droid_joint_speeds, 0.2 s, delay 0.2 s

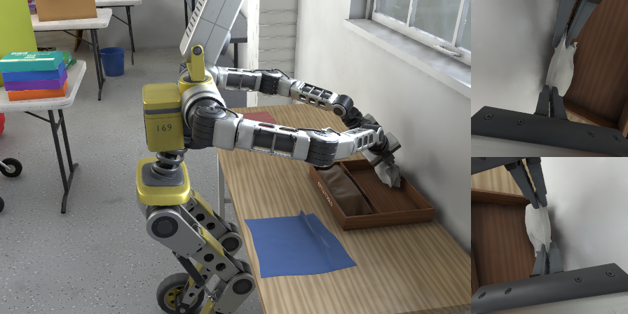R joints 82 25 -96 64 -102 35 -52, 680 -90 111, 60 37 -71, 77 -2 64, 4. L joints 80 9 -90 55 61 -46 -41, 682 4 112, 62 -26 -74, -77 2 -64, 5. Torso joints 322. Base. Camera -98 -1363 866, 17 87 -47, 98 -19 0

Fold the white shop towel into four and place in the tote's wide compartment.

[-0.01, 0.10, -0.05, 0.21, -0.06, 0.03, 0.18, 1.00, -0.05, 0.08, 0.00, 0.18, 0.02, -0.09, 0.09, 0.94, -0.002, 0.000, 0.000, 0.00]
